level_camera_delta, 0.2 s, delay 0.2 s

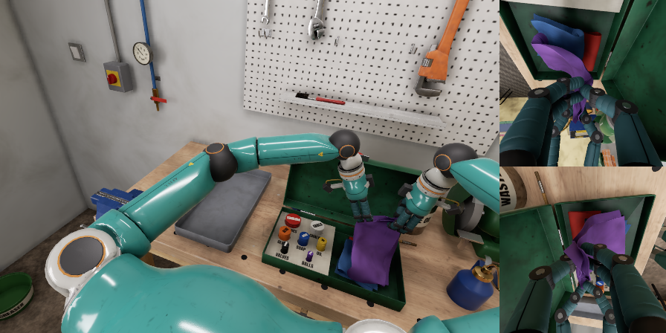R 415 490 500, -6 98 21, -40 17 -90, 0, tips 0 -8 147, 12 5 147, -12 6 147. L 345 492 531, 47 88 -5, 31 -11 94, 0, tips 0 5 143, 12 -6 145, -12 -5 144. Base. Camera 665, 3 55 83, 100 -5 0

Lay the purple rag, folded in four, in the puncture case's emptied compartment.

R508515516503502500500t500525486i500481490m500482490 L508515517504499499500t500485491i500511494m500510495 B500500500
